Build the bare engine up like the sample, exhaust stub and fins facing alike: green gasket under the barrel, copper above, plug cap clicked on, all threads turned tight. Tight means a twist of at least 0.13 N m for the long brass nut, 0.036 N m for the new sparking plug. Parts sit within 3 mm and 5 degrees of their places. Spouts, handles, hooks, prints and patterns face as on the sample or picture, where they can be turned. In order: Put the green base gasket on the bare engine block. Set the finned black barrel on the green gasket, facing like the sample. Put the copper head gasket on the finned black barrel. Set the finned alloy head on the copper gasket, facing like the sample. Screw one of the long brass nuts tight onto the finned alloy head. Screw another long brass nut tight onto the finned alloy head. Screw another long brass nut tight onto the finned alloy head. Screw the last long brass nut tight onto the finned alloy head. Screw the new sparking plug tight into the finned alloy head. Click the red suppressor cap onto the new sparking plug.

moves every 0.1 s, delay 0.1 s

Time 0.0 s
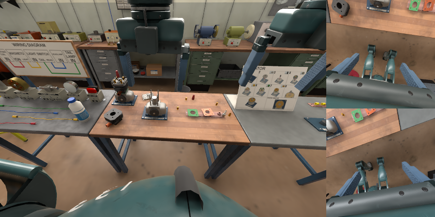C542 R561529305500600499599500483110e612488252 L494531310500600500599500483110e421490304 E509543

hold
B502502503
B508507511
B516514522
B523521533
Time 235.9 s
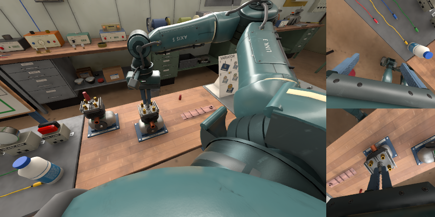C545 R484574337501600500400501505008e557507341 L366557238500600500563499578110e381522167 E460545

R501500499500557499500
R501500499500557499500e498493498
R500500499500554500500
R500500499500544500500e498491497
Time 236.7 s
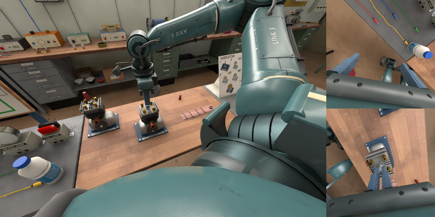C545 R484574337501600500479501598008e556499339 L366557238500600500563499578110e381522167 E460545

hold
R500500500500498500514
R500500500500494500500
R500500500500486500500
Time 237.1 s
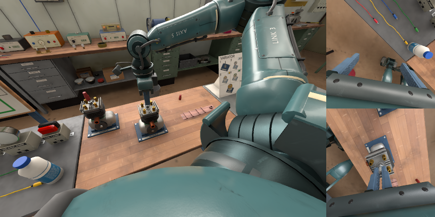C545 R484574337501600500479501598011e556499338 L366557238500600500563499578110e381522167 E460545

R500500500499476500500
R500500500499462500500
R500500500500451500500e501505502
R500500500500445500500
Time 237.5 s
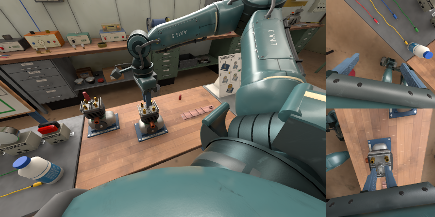C545 R484574337501600499447502585022e556501339 L366557238500600500563499578110e381522167 E460545

R500500500500444500500
R500500500500444500500
R500500500500443500500e501505502
R500500500500444500500
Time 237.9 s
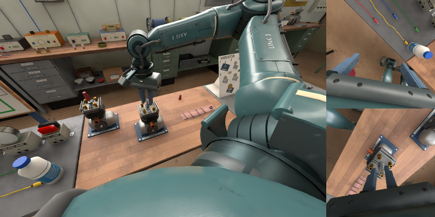C545 R484574337501600499402501522022e557504341 L366557238500600500563499578110e381522167 E460545

R500500500499444500500
R500500500499444500500
R500500501500444500500e501505502
R500500500500444501500
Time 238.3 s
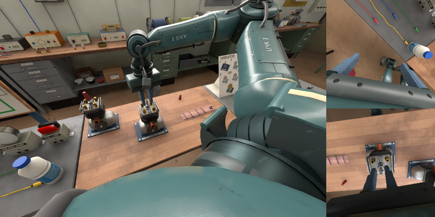C545 R484574337502600499416501445022e557507342 L366557238500600500563499578110e381522167 E460545

R500500500499444501500
R500501500499443500500e500506502
R500500500500444500500
R500500500500444500500
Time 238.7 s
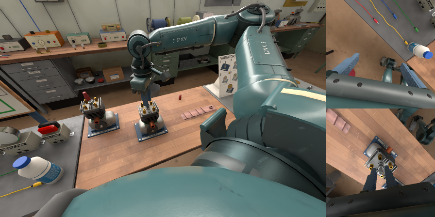C545 R484574337501600499482499402022e557510342 L366557238500600500563499578110e381522167 E460545

R500500500500444500500e501504501
R500500500500444500500
R500500499500444500500
R500500500499444500500e500503501
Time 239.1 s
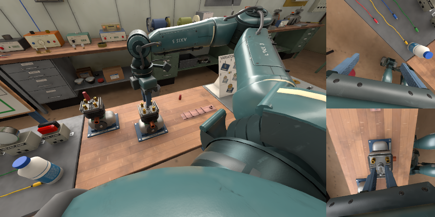C545 R484574337501600500558499419022e557511343 L366557238500600500563499578110e381522167 E460545

R500500500499444500500
R500500500499444500500
R500500500500445500500
R500500501500445501500e501502500
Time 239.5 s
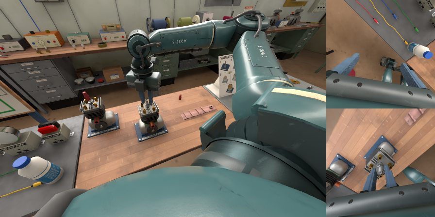C545 R484574337502600499599498486022e558514344 L366557238500600500563499578110e381522167 E460545

R500500500499443500500
R500500500499444500500
R500500500500444500500
R500500500500444501500e500501500
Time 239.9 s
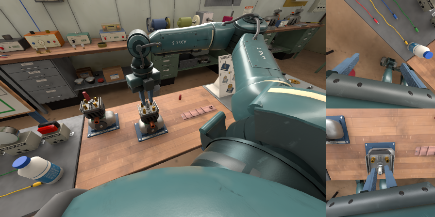C545 R484574337502600499579499561022e558515344 L366557238500600500563499578110e381522167 E460545

R500500500500446500500
R500500500500456500500
R500500500500467500500
R500500500500482500500
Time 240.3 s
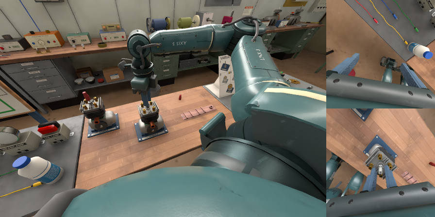C545 R484574337501600499517500599022e558516344 L366557238500600500563499578110e381522167 E460545

hold
R500500500500499500500
R500500500500500500494
hold
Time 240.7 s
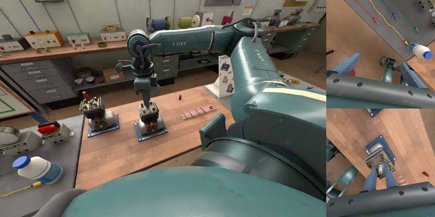C545 R484574337501600499501501600022e558517344 L366557238500600500563499578110e381522167 E460545

R500500500500500500494
hold
R500500500500500500497
hold
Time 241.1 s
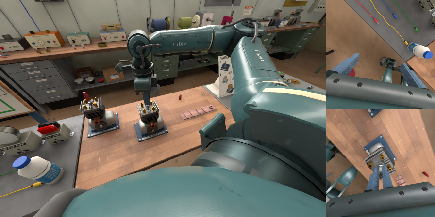C545 R484574337501600499501501600010e558517344 L366557238500600500563499578110e381522167 E460545

R500500500500502500497
R500500500500511500500
R500500500500523500500
R500500500500538500500e500496499
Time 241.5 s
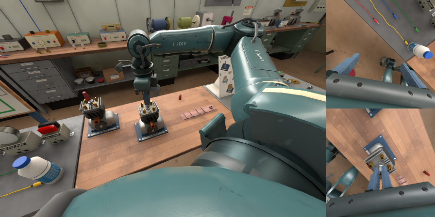C545 R484574337501600499507501600008e558517345 L366557238500600500563499578110e381522167 E460545

R500500500500549500500
R500500500500555500500
R500500501500556500500e500496499
R500500501500556500500
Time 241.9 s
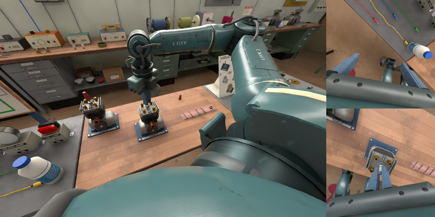C545 R484574337501600499565500576008e558516344 L366557238500600500563499578110e381522167 E460545

R500500501501556499500
R500500501501556499500e499495499
R501500501501556500500
R501500501500556500500e501494498
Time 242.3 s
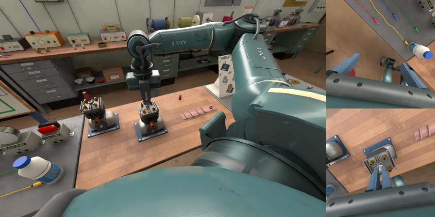C545 R484574337501600499600499506008e557514344 L366557238500600500563499578110e381522167 E460545

R501500501500556499500
R501500501501556499500
R501500501501556499500e500493498
R502500501500556499500
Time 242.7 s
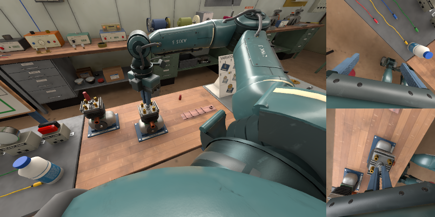C545 R484574337501600499574499432008e558512343 L366557238500600500563499578110e381522167 E460545

R502500501500556499500
R502500501501556499500
R502500500501556499500e498492498
R502500500500556499500
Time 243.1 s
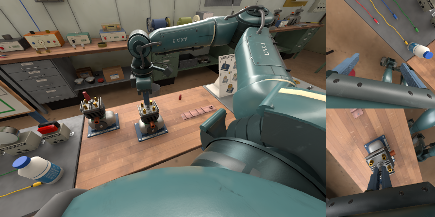C545 R484574337500600499503499400008e558510343 L366557238500600500563499578110e381522167 E460545

R502500500500555499500
R502500500500556498500e498493498
R502500500500556499500
R502500499500556499500
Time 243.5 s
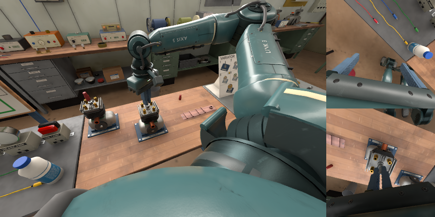C545 R484574337500600500430500429008e557508342 L366557238500600500563499578110e381522167 E460545

R502500499500556499500e498492497
R501500499500556499500
R501500499500556499500
R501500499499556499500e498492497
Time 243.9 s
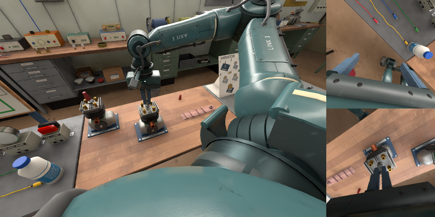C545 R484574337501600500400501501008e557505341 L366557238500600500563499578110e381522167 E460545

R501500499499555499500
R501500499500556499500
R500500499500554499500
R500500500500545500500e498491497
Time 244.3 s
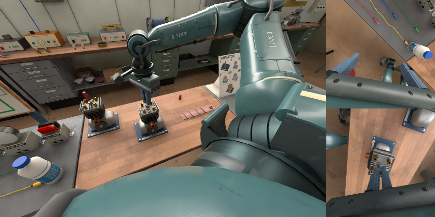C545 R484574337501600500431501572008e556502340 L366556238500600500563499578110e381522167 E460545

R500500500500532500500
R500500500500518500500
hold
R500500500500501500500
